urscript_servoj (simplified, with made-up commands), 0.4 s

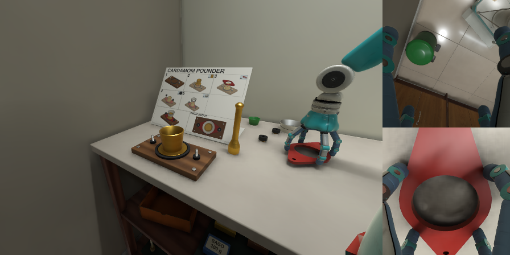R joints 40 116 -90 113 100 -38 -124, 208 -599 23, -1 0 -100, -57 82 1, 107, tips 0 -61 124, 59 0 124, 0 59 124, -61 0 124. L joints 75 81 -40 120 -68 110 -28, 352 319 320, 0 0 -100, 0 -100 0, 126, tips 0 73 123, 73 0 123, 0 -73 123, -73 0 123. Torso joints 454. Base. Head -40 23. Camera 148 -60 264, 71 -59 -39, -64 -77 0
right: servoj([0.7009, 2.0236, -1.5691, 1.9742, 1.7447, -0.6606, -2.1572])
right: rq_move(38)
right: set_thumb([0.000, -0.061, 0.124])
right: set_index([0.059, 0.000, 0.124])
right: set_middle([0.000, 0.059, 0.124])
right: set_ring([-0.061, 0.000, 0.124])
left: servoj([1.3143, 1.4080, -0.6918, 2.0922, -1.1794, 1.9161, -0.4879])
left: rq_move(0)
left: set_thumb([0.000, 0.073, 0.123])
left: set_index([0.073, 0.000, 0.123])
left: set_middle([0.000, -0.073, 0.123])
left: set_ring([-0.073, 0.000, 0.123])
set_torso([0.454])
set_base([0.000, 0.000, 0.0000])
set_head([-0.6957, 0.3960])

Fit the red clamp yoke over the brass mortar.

right: servoj([0.8417, 2.2281, -1.4870, 2.0488, 1.8917, -0.8954, -2.2669])
right: rq_move(68)
right: set_thumb([0.000, -0.042, 0.124])
right: set_index([0.030, 0.000, 0.122])
right: set_middle([0.000, 0.031, 0.123])
right: set_ring([-0.032, 0.000, 0.123])
